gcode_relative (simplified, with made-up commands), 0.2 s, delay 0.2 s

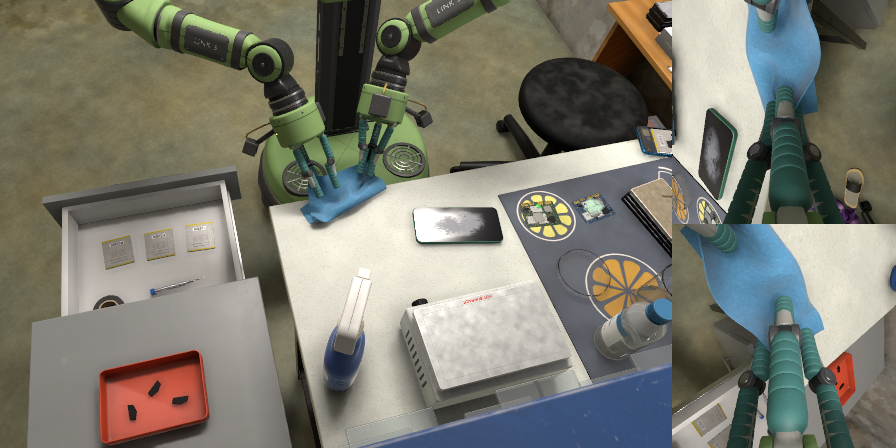R 498 -218 290, 65 26 -72, 67 27 70, 29. L 477 -133 287, 61 -36 -70, -74 -57 -35, 6. Camera 1010 -369 1051, -48 17 -86, 25 97 5

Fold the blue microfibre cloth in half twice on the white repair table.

T2 G91 G1 X0.0 Y0.0 Z0.0 A0.0 B0.0 C0.0 S0.0
